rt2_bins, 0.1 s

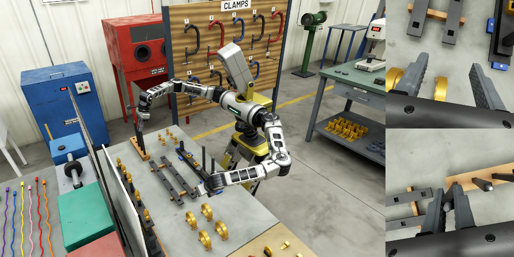R 594 -307 233, 34 0 -94, -2 -100 -1, 12. L 513 255 145, -1 -62 -79, -100 2 0, 55. Base. Camera 955 956 1019, -43 -73 -53, -85 53 -4

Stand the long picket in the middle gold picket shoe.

0 127 130 137 128 128 128 255 128 128 128 128 128 128 127 128 128 128
